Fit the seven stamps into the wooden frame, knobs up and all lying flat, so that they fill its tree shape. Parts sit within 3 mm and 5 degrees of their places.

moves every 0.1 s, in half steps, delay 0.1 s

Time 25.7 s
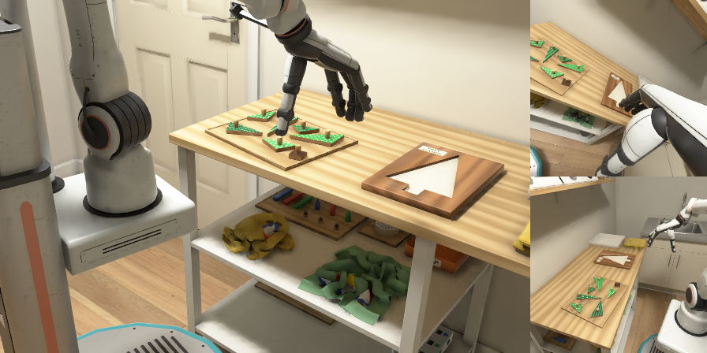C526 R525598520501600501579499561137t521485675i530648677m506649678r482650673l460647646e411521542

hold
Ri499500500m500498500
Ri497500500m500473498r500485502l500497502
Ri494500500m501437479r501441491l502469509
Ri493500499m502424446r502417458l509424494
Rm503448440r503433425l510416454
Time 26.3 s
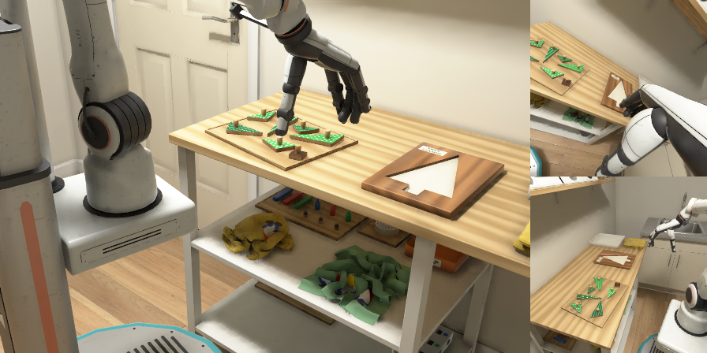C526 R525598520501600501579499561117t521484675i525648677m506597664r483604669l462624654e411521542

Rm502480459r502472437l506449436
Rm501496485r501496469l501488453
Rm500499491r501500493l500501483
Ri500501500r501500497l501501493
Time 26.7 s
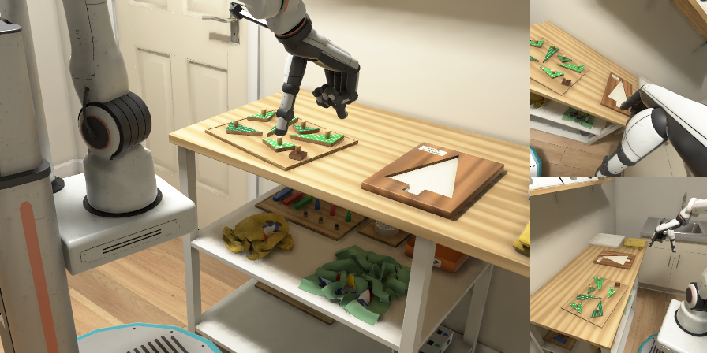C526 R525598520501600501579499561097t521484675i522643678m509562611r485557596l469554590e411521542

R499500508500496500500t500506501i500496500r500500498l501501495
R499500519500490500500t500511501i500490500
R499508540500480500500t500514501i500488500
R499520564500468500500t500513500i500489500
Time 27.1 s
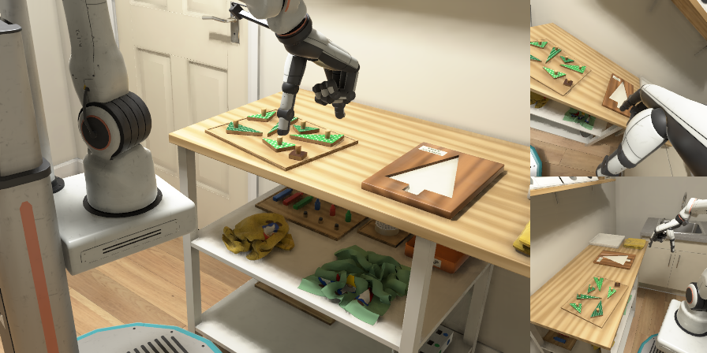C526 R525598522501600501577499564087t522491676i522637678m509562606r486557594l470555585e411521541

R498534592499454502500t500512500i500488500
R497542613500444500500t500512500i500489500
R496554625502436501500t500512500i500489500
R496560632504434501500t500511500i500488500
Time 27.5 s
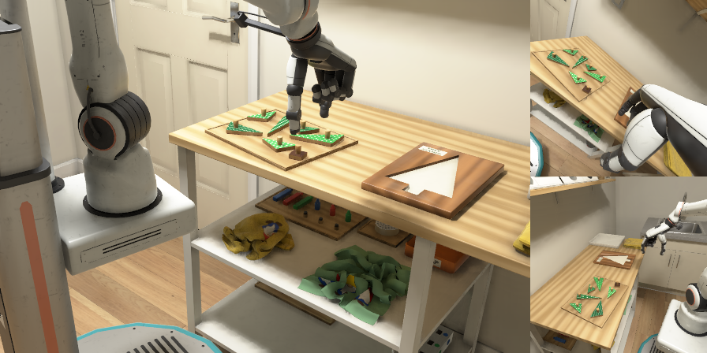C526 R525606543500600499548501588060t522510677i522620678m509562606r486557594l470555585e417521537

R498566632504434501500t500510500i500488500
R495568633504432501500t500510500i500488500
R494568631504434500500t500510500i500488500
R495566629504436500500t500510500i500488500
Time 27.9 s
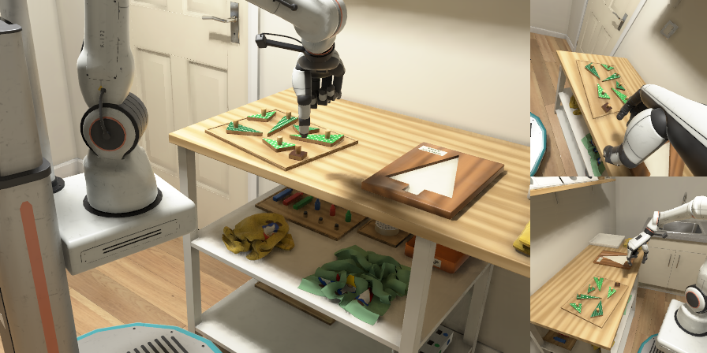C526 R524619568499600498505502600042t522521677i522606678m509562606r486557594l470555585e431521535

R496558614504442500500t500510500i500487500
R497550595504452500500t500510500i499494500
R497538568504466500500t500511500i500494500
R498526542504478500500t500506500i500498499
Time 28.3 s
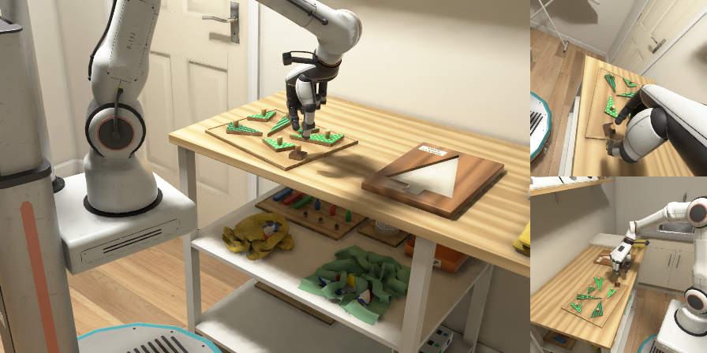C526 R523633595500600498460501592020t522536677i522592679m509561606r486557594l470555585e452526544

R500512522504490500500t500506498i501488497m500500498r500500498l500500499
Rt500501500i500499500m500501500r501500500l501500500
Rt500502500i500499500r500501500
Rt501511498i501493498m500500498r500501498l500500498
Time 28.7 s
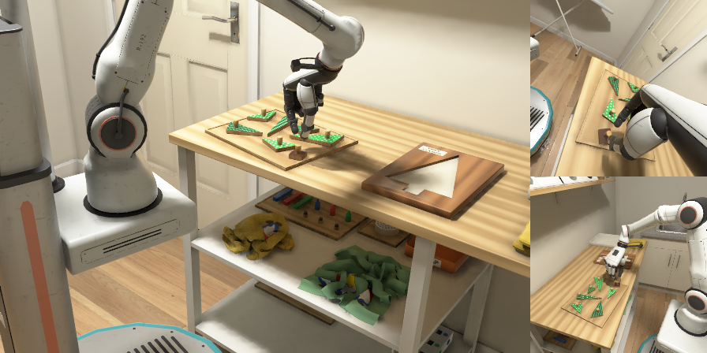C526 R524636599500600499453500588010t522542676i523584677m509562604r486557593l470555584e455527545

Rt500501500i499502500m500500501r499500500l500500501
Rt500501500i499500500m500500501l500500501
Rt499496502i499506502
R497498497
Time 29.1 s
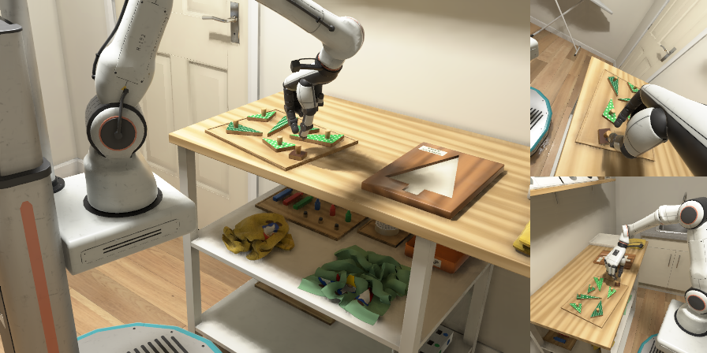C526 R524635599500600500453500589007t522546676i522585677m509562605r486557593l470555585e455527545

hold
hold
hold
R500502500
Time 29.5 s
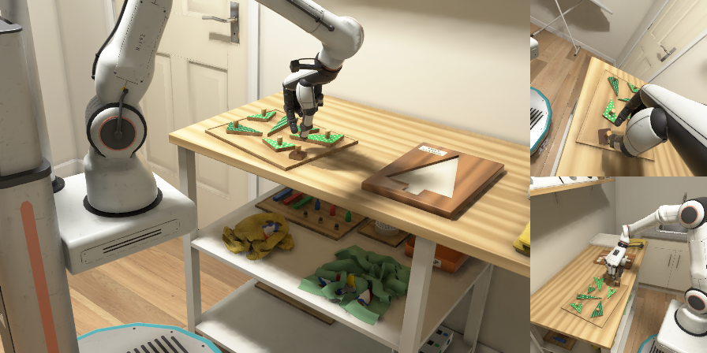C526 R523635599500600500454500589010t521544677i522588678m509562606r485557594l470555585e454527545

R501508503
R499518504
R499526502
R498530499
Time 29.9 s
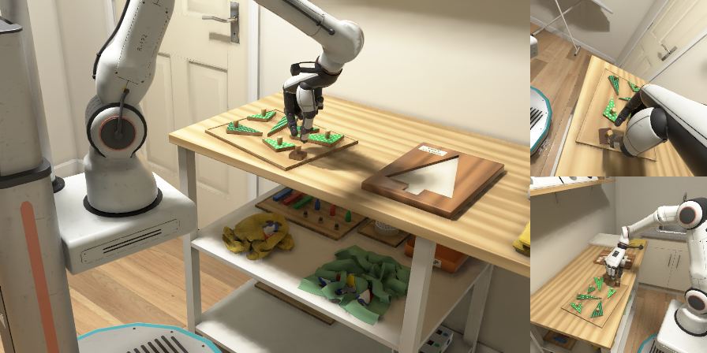C526 R524639600500600500454500589010t521544677i522588678m509562606r485557594l470555585e456528546

R498534499
R498530499
R498520499
R499508497
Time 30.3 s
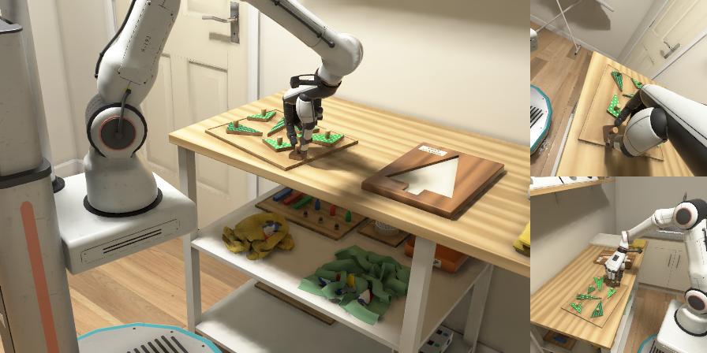C526 R524646600500600500454500589010t521544677i522588678m509562606r485557594l470555585e459529547

hold
hold
R498498499
Rt500505500i500497500
Rt500507500i500495500
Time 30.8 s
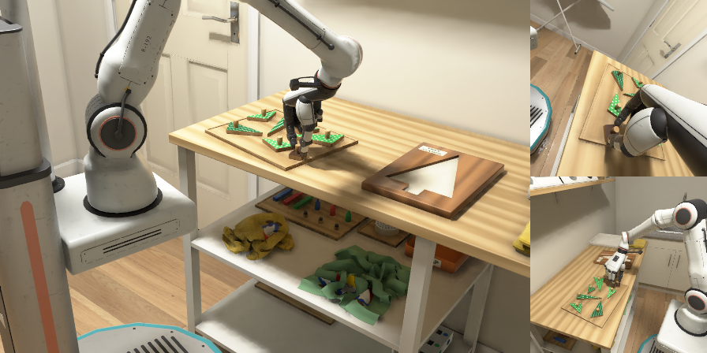C526 R524646600500600500454500589009t521545677i522587678m509562606r485557594l470555585e459529547

Rt500507500i500494500
Rt500506500i501494500
Rt500503499i500497499
Rt500507497i501494497m500500497r500500498l501500498
Rt501510496i502491496m500499495r500500496l501501496
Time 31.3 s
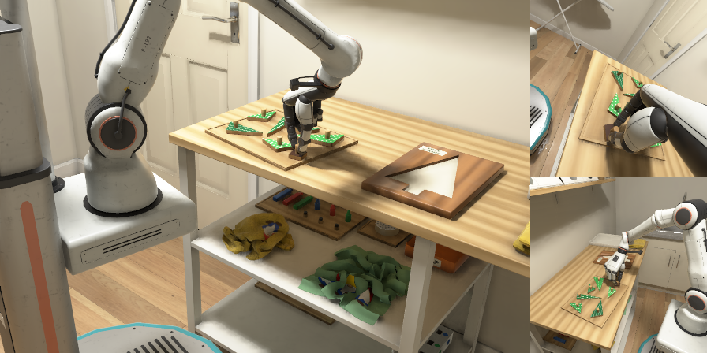C526 R524646600500600500454500589002t521550678i522583679m509562606r485557594l470555585e459529547

Rr500500496
Rm500500495r500500496l501501496
R498494499m500500495r500501496l501501497
R498490499m500500496r500501496l501501497
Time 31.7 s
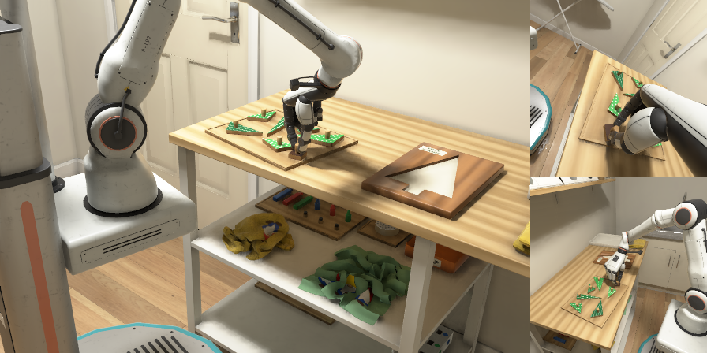C526 R524646600500600500454500589000t522551676i523583678m509562599r486557588l470557580e459529547

R500478500m500500496r500501496l500501497
R500464500m500500496r500501496l500501497
R500452500
R498450499m500500496r500501496l500501497
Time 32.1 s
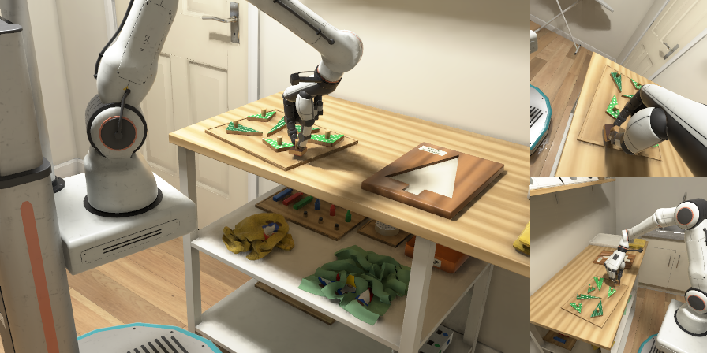C526 R524640600500600500454500589000t522551676i523583678m509562594r486558583l469558576e456527546

R499460497
R499470497m500501497r500502498l500501498
hold
R500494500m500502499r499502499
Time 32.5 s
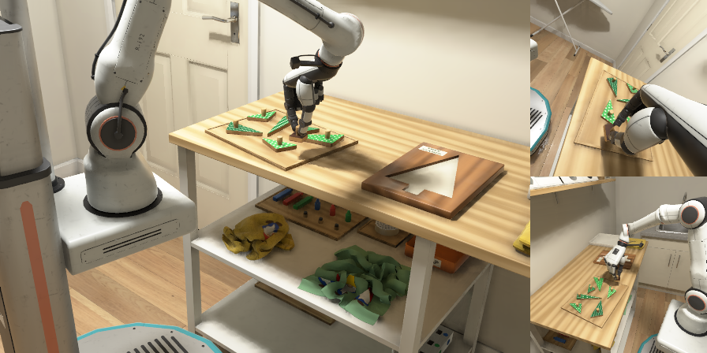C526 R524632599500600500453500589000t522551676i523583678m509563590r486560580l469559573e453526545

hold
hold
R507498492500506500500
R517498483500514500500
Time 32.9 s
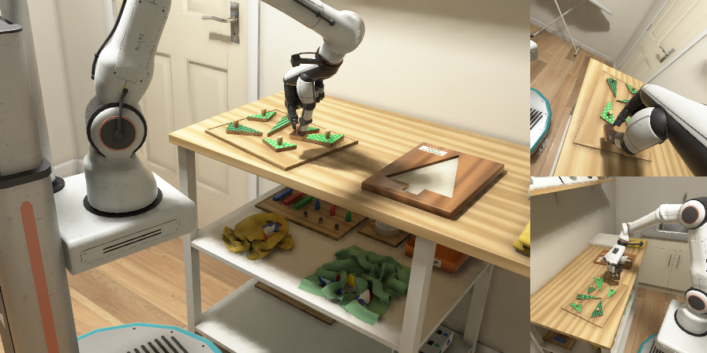C526 R524632600500600500454500589001t522551676i523583678m509564589r485561580l469560573e454526545

R535498471497528501500
R552498460497542501500
R571498446497558501500
R584498434497568501500
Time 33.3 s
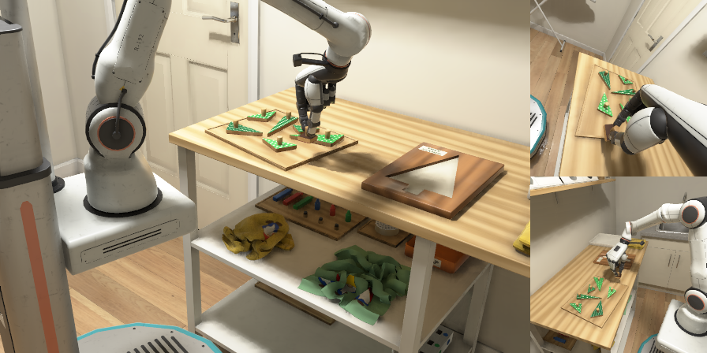C526 R531632594498600499472501596001t522551676i523583678m509564589r485561580l469560573e454526543

R590498430497572503500
R595498428497574503500
R595498428496576500500
R596498426496576499500
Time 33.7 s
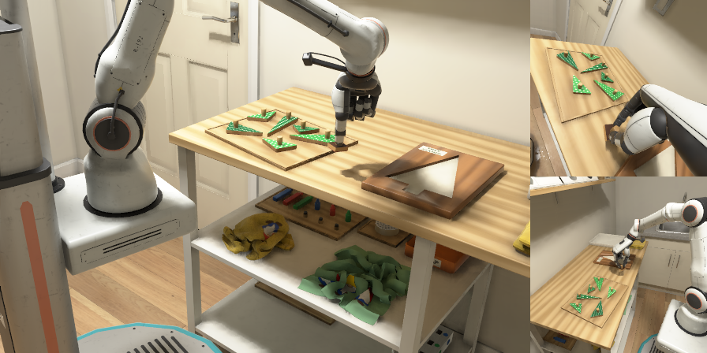C526 R550632580492600499524503597001t522551676i523583678m509564589r485561580l469560573e457527539

R595496428498576499500
R594498425498576499500
R590496428498572499500
R586498433500568500500
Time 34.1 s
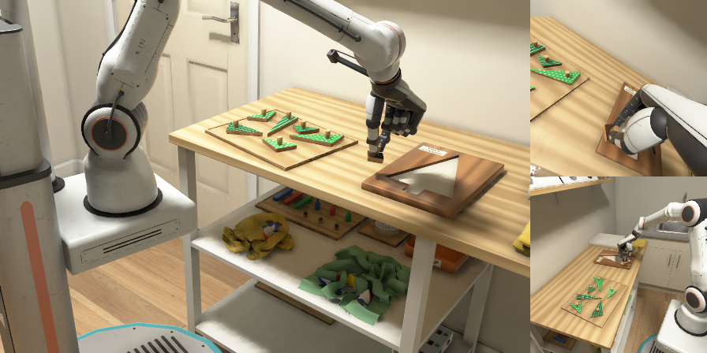C526 R570632564488599503572507569001t522551676i523583678m509564589r485561580l469560573e461529536

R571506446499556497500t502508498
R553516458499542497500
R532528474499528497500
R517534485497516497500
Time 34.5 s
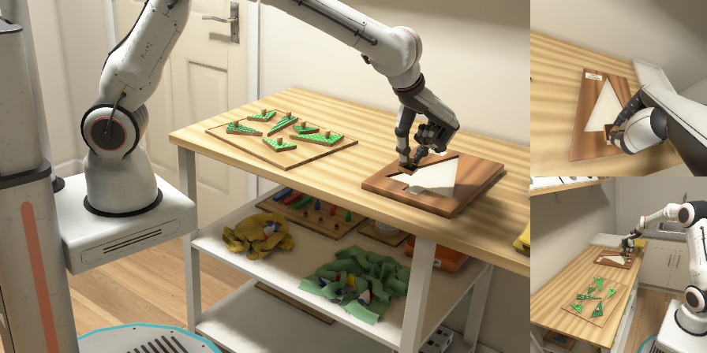C526 R586634552487599509594509533002t522551676i523583678m509564589r485561580l469560573e467532534

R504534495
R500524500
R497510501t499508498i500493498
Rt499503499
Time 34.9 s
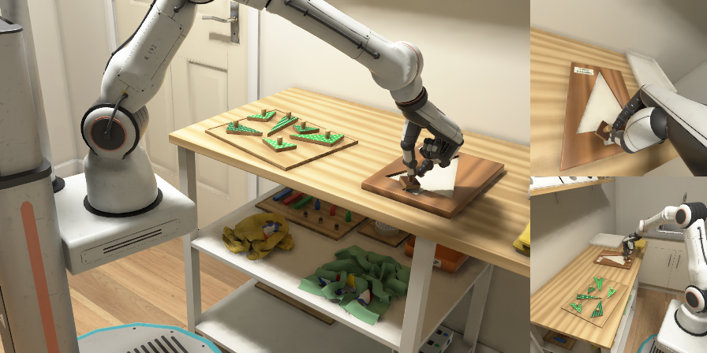C526 R588641550489599509596509526000t523557675i524576676m509564589r485561580l469560573e470534534

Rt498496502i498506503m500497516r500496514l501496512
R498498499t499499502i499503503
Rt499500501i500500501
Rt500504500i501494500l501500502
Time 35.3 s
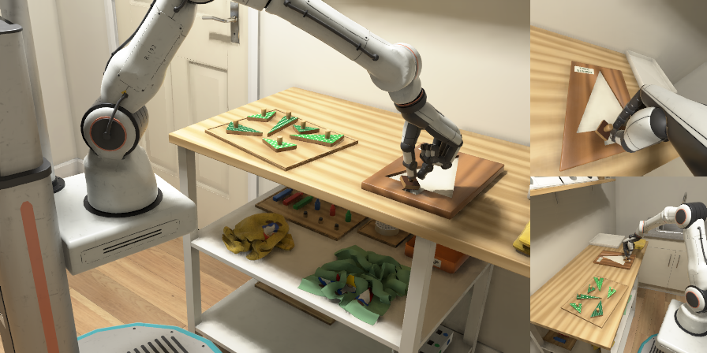C526 R588642550489599508596508527000t522555676i523581679m509561602r486557591l469556582e470534534

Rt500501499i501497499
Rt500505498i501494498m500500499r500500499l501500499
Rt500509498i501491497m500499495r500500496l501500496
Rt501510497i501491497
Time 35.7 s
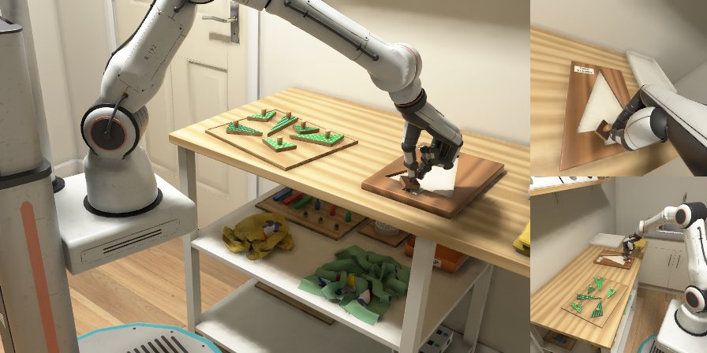C526 R588642550489599508596508527000t522558676i524576678m509561605r486557593l470556584e470534534

R497494501t501507498i501493498m500500497
R497486501t500499499i500500499m500501501r500500501l500500501
R498476499500498500500t500489500i499509500m500500503r500500503l500500503
R498470499501492498500t500486500i498513500m500500503
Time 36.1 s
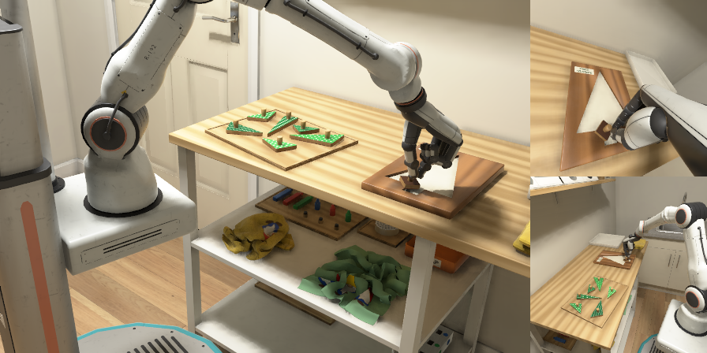C526 R588640550489599508596508527000t521557676i523576678m509561601r486557590l470556582e469533534

R499472502503484499500t500488501m499500503r500500503l500500502
R498482506504472500500m499501502
R499494508507460498500
R499498508509448499500
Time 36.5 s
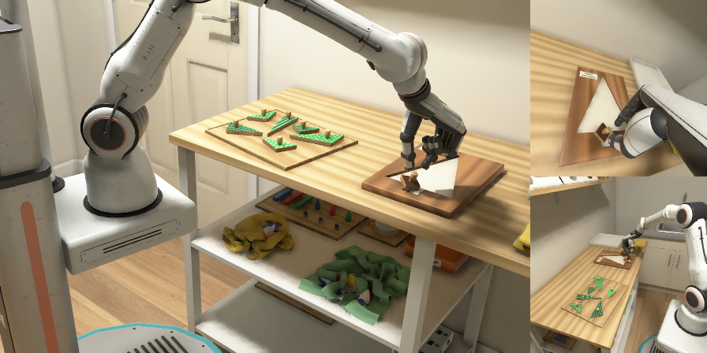C526 R588635551489599508590506542010t521544677i522588678m509562605r486557594l469556584e471535533

R499500508509444499500
R500500511511448500500
R499500508508458501500
R499500504506472502500
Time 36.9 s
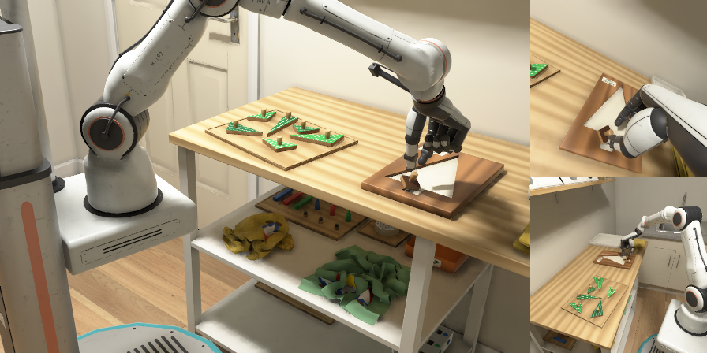C526 R589635553487599509568502574010t521544677i522588678m509562605r486557594l469556584e481542530

R497498501506486502500
hold
hold
hold
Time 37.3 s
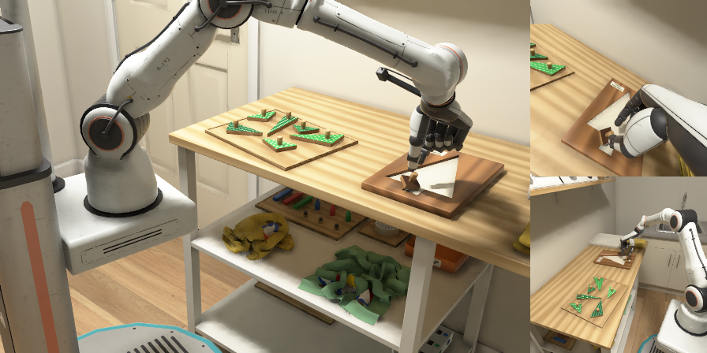C526 R588635553486598511560500580010t521544677i522588678m509562605r486557594l469556584e483544529

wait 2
R497498501
R497498503
hold
R496498500
hold
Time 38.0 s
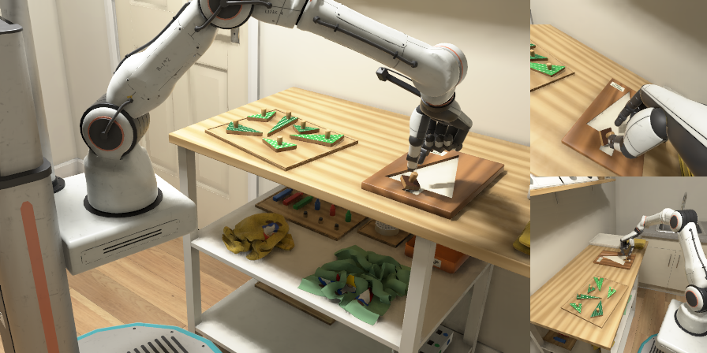C526 R588635554486598511560500580010t521544677i522588678m509562605r486557594l469556584e483544529

hold
R501500496501500503500
R504506495502500505500
R501514496502502505500
R496518499
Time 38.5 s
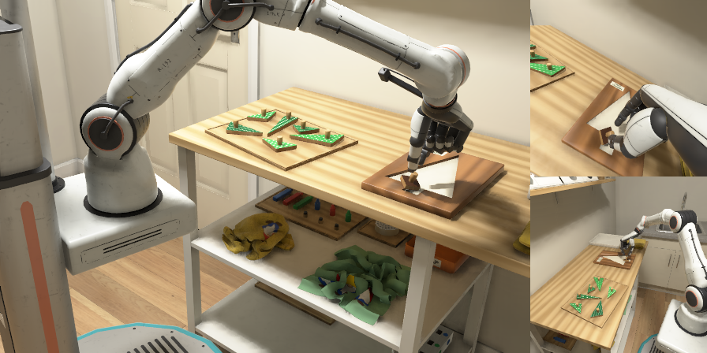C526 R589637553483598512560501580010t521544677i522588678m509562605r486557594l469556584e485546528

R493520502500500500500
R492522503
R494520504
R495512502
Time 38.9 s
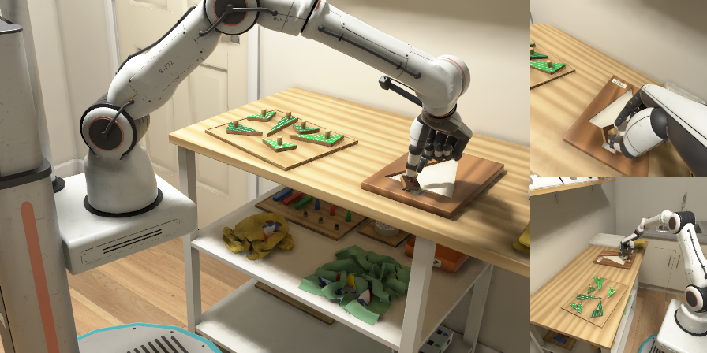C526 R588641553482598512561501579010t521544677i522588678m509562605r486557594l469556584e486547528

R496506500
hold
hold
hold
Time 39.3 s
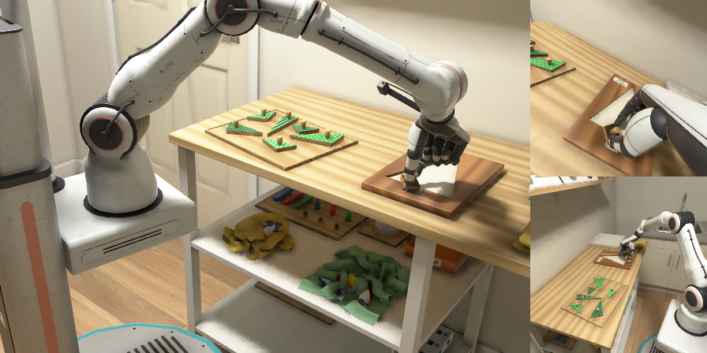C526 R588643554483598512561501579010t521544677i522588678m509562605r486557594l469556584e486547528

Rt500506500i500496500
hold
Rt500505500i501496500
Rt500505500i501496500
Rt500505500i500496500
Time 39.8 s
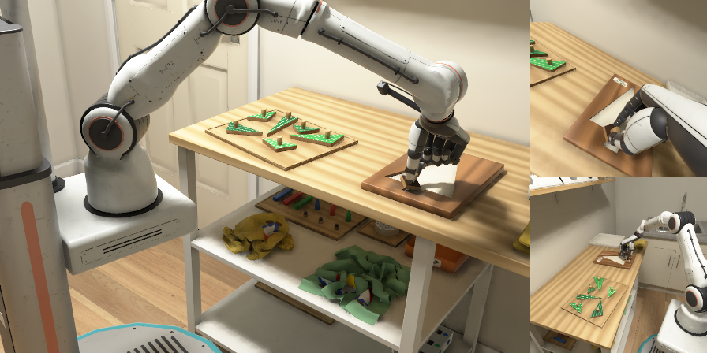C526 R588643554483598512561501579002t521550677i523584678m508562605r486557594l469556584e486547528

Rt500502499i500498499
Rt501505498i501495498m500500498r500501497l501500498
Rt501509497i501491497m500499495r500500496l501501496
R497496501m500500495r500500496
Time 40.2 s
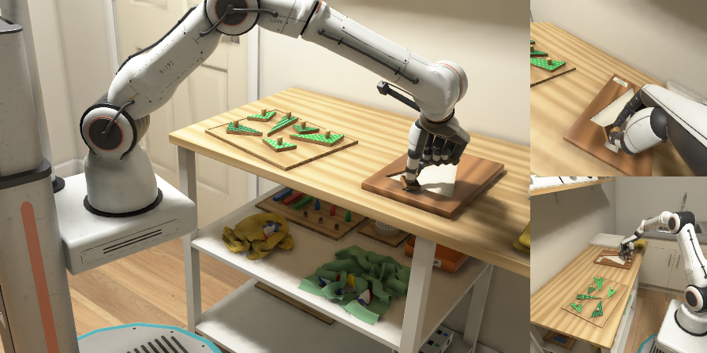C526 R588643554483598512561501579000t521551677i523583678m508562603r486557591l470556582e486547528

R497492501m500500495r500500496l501501496
R497486501499500497500t501509497m500500496r500500496l501501497
R497476501498500495500m500500496r500501496l501501497
R496466500493500491500m500500496r500501496l500501497
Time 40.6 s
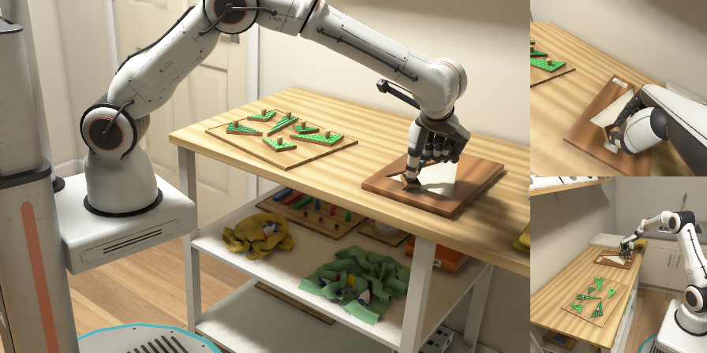C526 R588641554484598511561501579000t521551676i522582678m509562598r486557587l470557578e485546529

R493458502488500482500m500500496r500501496l500500497
R492460503486500480500m500500496r500501496l500501497
R493468506486500480500m500500496r500501497l500501497
R495482502490498487500m500500496r499501497
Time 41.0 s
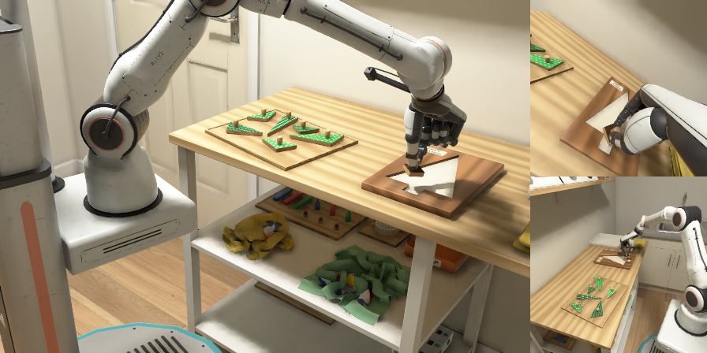C526 R588633554497600502561500579000t521551676i522582678m509563593r486558582l469559574e475537532

R496490500496498494500m500501496r499502498
hold
hold
R498496499499506502500
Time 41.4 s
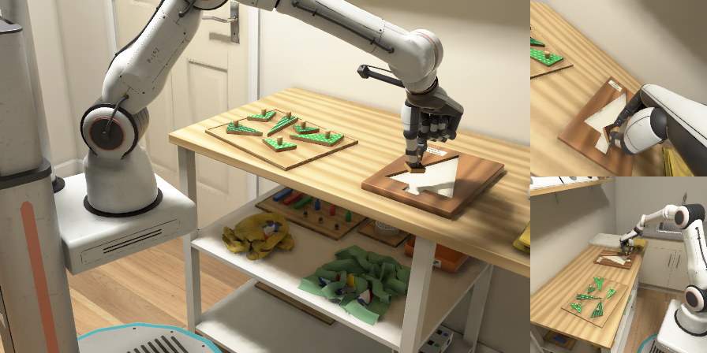C526 R588633554500600500561500580001t521551676i522582678m509564589r486560580l469559573e474536532

R498494499499512502500
R499494497499522502500
R500496496499532504500
R498496493500542506500
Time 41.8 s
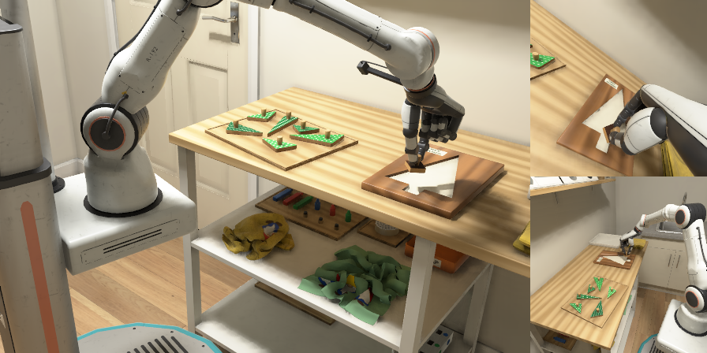C526 R588632553497600500573502569001t521551676i522582678m509564589r486560580l469559573e471535533

R501496492500550506500
R499498491500554506500
R499496491500552506500
R498496493500548506500
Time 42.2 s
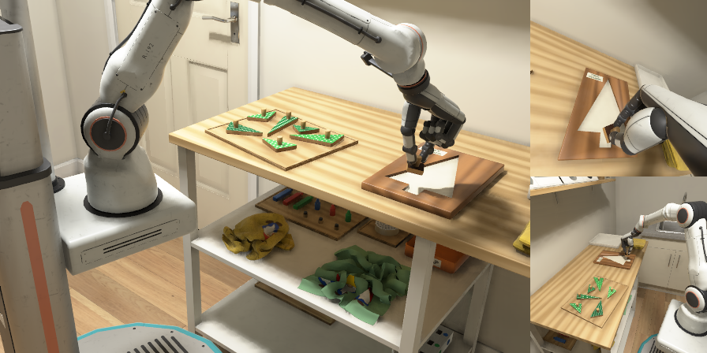C526 R588632551491600503593507536001t521551676i522582678m509564589r486560580l469559573e467532535

R500498494500542504500
R500510496501534503500
R498520495499526502500
R498530495499516502500
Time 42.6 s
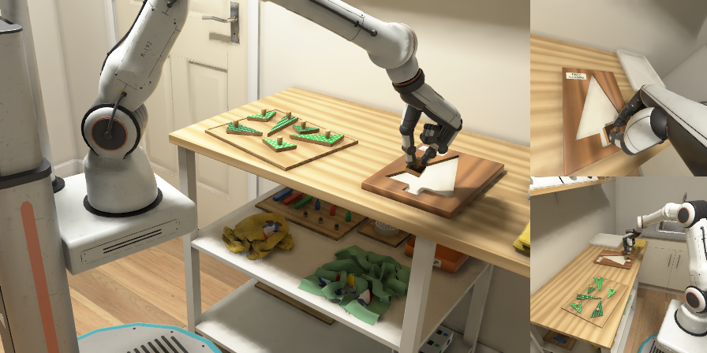C526 R588634551489599507599510512001t521551676i522582678m509564589r486560580l469559573e466531536

R496534499499508502500
R498530499
R498518499
R498508499
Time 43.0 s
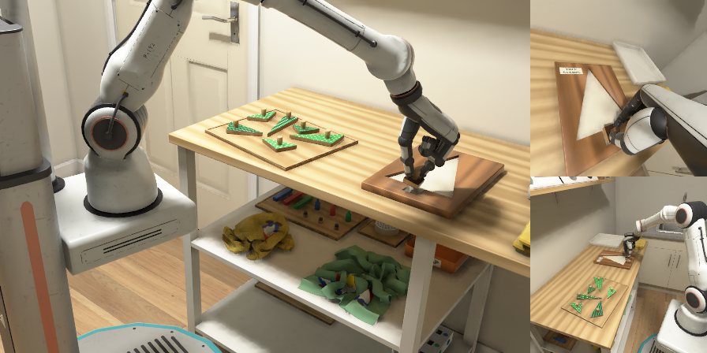C526 R588641550488599508599512507001t521551676i522582678m509564589r486560580l469559573e468533536

hold
hold
hold
R496498499498504499500
R497500497497506501500
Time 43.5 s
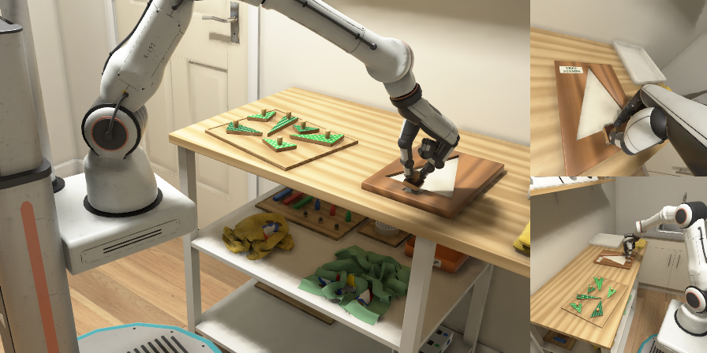C526 R588641550488599508599511507001t521551676i522582678m509564589r486560580l469559573e468533536

R497500497
R499502497
R498502499
R497504501
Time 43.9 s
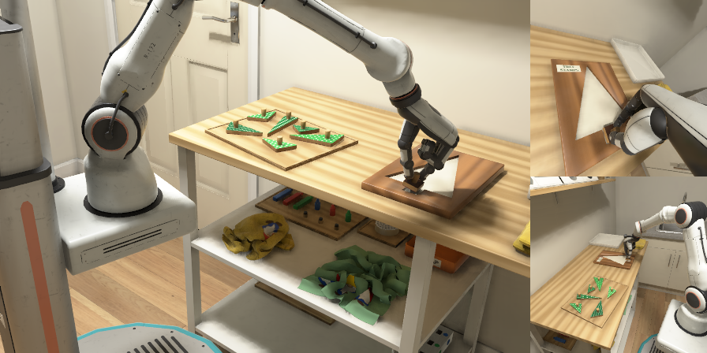C526 R588642549488599507599512504001t521551676i522582678m509564589r486560580l469559573e468533537

R497504501
R498504499
R501502496
R501502496
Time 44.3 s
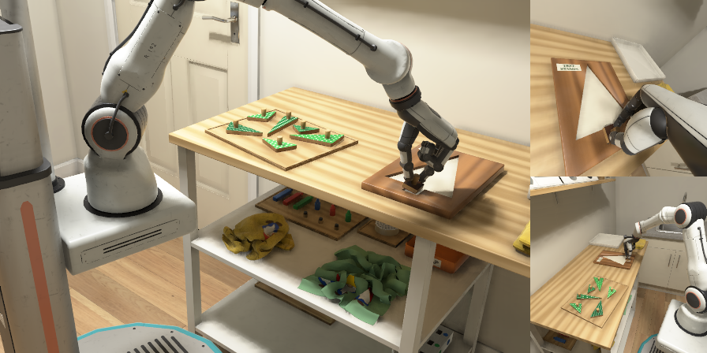C526 R588643550488599507599512504001t521551676i522582678m509564589r486560580l469559573e469533537

R499502497499500497500
R496502500496500494500
R490502503491500490500
R489504506488500487500
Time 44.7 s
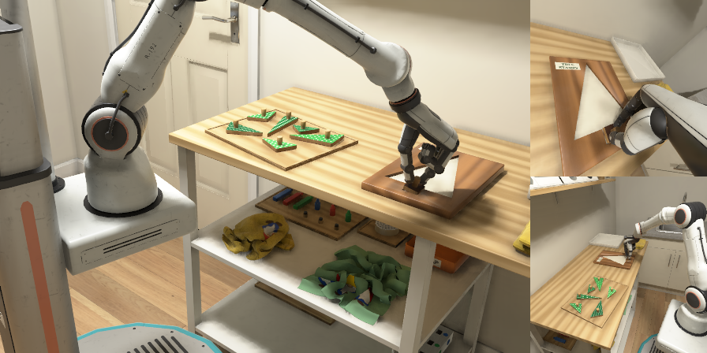C526 R588644549490599505599510504001t521551676i522582678m509564589r486560580l469559573e468532537

R489504506490500487500
R490502505494500489500
R493500502496500494500
hold
